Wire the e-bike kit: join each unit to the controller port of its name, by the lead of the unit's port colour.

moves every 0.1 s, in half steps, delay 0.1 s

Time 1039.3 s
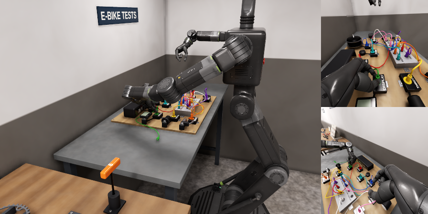C520 R537574694509582443401500484013t515528624i515566625m506543574r490540566l479539559e627536696 L489632598558581500489507401000t519462624i516442625m506455563r490457556l478458551e510579522

L504502498
hold
hold
hold
L502500497t500485494i503514494
L502498497t499500500i500501500
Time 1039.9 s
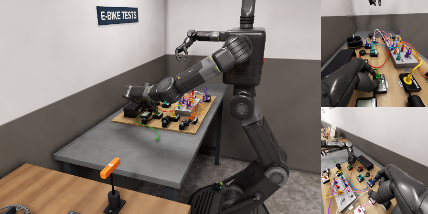C520 R537574694509582443401500484013t515528624i515566625m506543574r490540566l479539559e627536696 L489632598558582500489507401000t519462624i516442625m506455563r490457556l478458551e510579522

Lt500501500i500499500
Lt500501500i499499500
Lt500501500i499499500
L501498498t500502500i500498500
Lt499507500i500495500m500502503r500502503l500502502
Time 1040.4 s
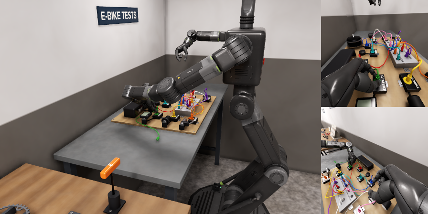C520 R537574694509582443401500484013t515528624i515566625m506543574r490540566l479539559e627536696 L489632598558582500489507401003t518465625i516439625m506455563r490457556l478458551e510579522

Lt498507500i500495500m500503505r500501503l501503503
Lt497504500i499497500m500500505r500502506l500501504
Li499500500m500500504r500500504l500500503
Lr500500504l500500502
Lm500500502r500500502l500500502
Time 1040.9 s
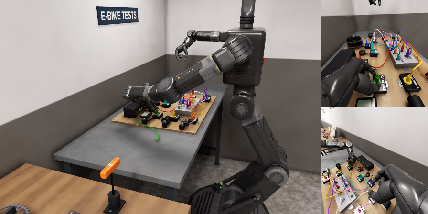C520 R537574694509582443401500484013t515528624i515566625m506543574r490540566l479539559e627536696 L489632598558582500489507401010t515471625i515434625m507457569r490459563l478461556e510579522

Lm500500502r500500502
L497492498m500500502r500500502l501500502
L491482496m500500502l501500502
L481468497m500500502r500501501
L473456497m500500502r500501501l500500501
L476456496500500507500
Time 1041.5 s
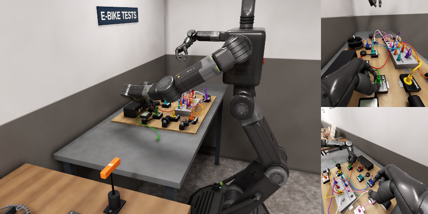C520 R537574694509582443401500484013t515528624i515566625m506543574r490540566l479539559e627536696 L487628598558582500489507401010t515471625i515435625m507457572r490459565l479461559e508576523

L490464494499502521500m499499502
L508476488500504533500
L520482484501506539500
L525484483503506540500
L526486486503506540500
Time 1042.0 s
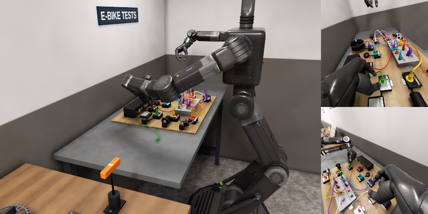C520 R537574694509582443401500484013t515528624i515566625m506543574r490540566l479539559e627536696 L486622596539592498485504401010t515471625i515435625m506457574r490460566l478461559e507576510

L525486487503508543500
L525488487505508541500e500490448
L523488486504508538500e500490455
L518488488502506530500
L513492491501504520500
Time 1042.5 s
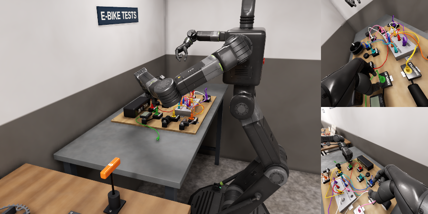C520 R537574694509582443401500484013t515528624i515566625m506543574r490540566l479539559e627536696 L490619593506600499478501402010t515471625i515435625m506457574r490460566l478461559e507574498

hold
hold
hold
Lt508509500i504506500m500503495r500501495l501501496
Lt510524500i504512497m499501493
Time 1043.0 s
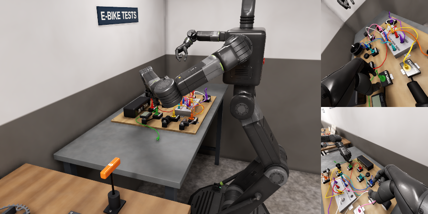C520 R537574694509582443401500484013t515528624i515566625m506543574r490540566l479539559e627536696 L491619593500600500477500403010t516471625i515435625m506457574r490460566l478461559e507574497

Lt509526501i503512496m499501493r500502495l501501496
Lt509525499i502512495m500501494r500502496
Lt509519498i501512495
Lt510517496i501511494
Lt510516494i500511494
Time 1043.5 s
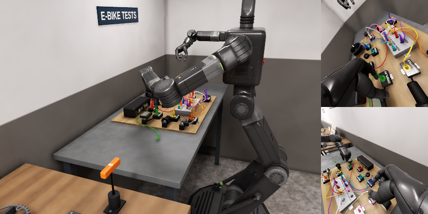C520 R537574694509582443401500484013t515528624i515566625m506543574r490540566l479539559e627536696 L491619593500600500477500403035t532507624i520454619m506459564r490462559l479462554e507574497

Lt512513493i499507495
Lt513508493i499505495
Lt514503495
Lt511501496i500502497
Lt508500497i500502496
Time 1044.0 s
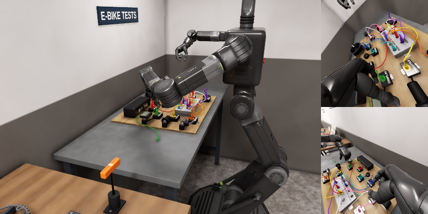C520 R537574694509582443401500484013t515528624i515566625m506543574r490540566l479539559e627536696 L491619593500600500477500403044t552521615i519464611m506459564r490462559l479462554e507574497

Lt510499496i500502496
Lt509499496i500501497
Lt509499496i500502496
Lt510499496i500502496
Lt508499496i500502496
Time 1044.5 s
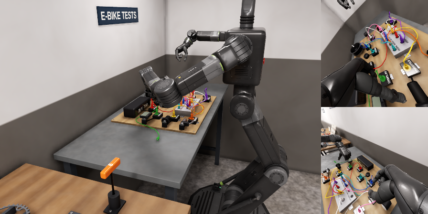C520 R537574694509582443401500484013t515528624i515566625m506543574r490540566l479539559e627536696 L491619593500600500477500403042t566520609i519468605m506459564r490462559l479462554e507574497

Lt509499495i500502496
Lt511498493i500501496
Lt512497493i500501496
Lt510497493i499501496
Lt509498493i500501496
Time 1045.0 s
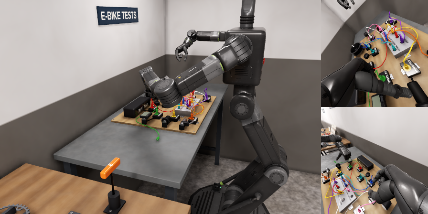C520 R537574694509582443401500484013t515528624i515566625m506543574r490540566l479539559e627536696 L491619593500600500477500403037t583517600i519470598m506459564r490462559l479462554e507574497

Lt508498493i500501496
Li500500496
Lt506498495i500500496
Lt505498496i500500497
Lt506498494i500500496
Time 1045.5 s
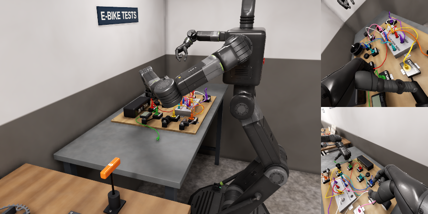C520 R537574694509582443401500484013t515528624i515566625m506543574r490540566l479539559e627536696 L491619593500600500477500403034t594514590i519471591m506459564r490462559l479462554e507574497

L502504497t508496491i500500496
L500510496t508496491
L500516496i500499497
L501514498t504498495i500499497
L501514498t505497494i500499497
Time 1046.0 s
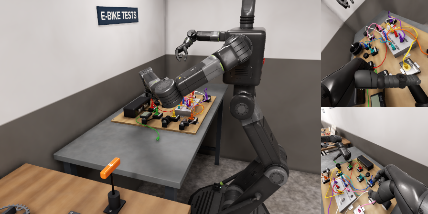C520 R537574694509582443401500484013t515528624i515566625m506543574r490540566l479539559e627536696 L491621593500600500477500403029t604509579i519470586m506459564r490462559l479462554e508575497

L501514498t505497493i500499496
L501514498t505497492i500499496
L501512498t506496491i500499496
L501506498t505496492i500499496
Li500499496
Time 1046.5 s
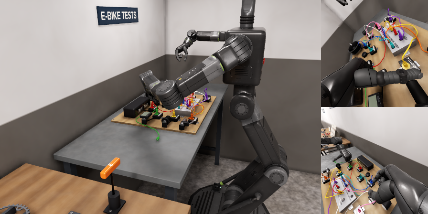C520 R537574694509582443401500484013t515528624i515566625m506543574r490540566l479539559e627536696 L491625593500600500477500403024t613503567i519469580m506459564r490462559l479462554e509577497

Li500499496
Li500499497
Li500498497
L500498496i500498497
Li501498497
Li501498497
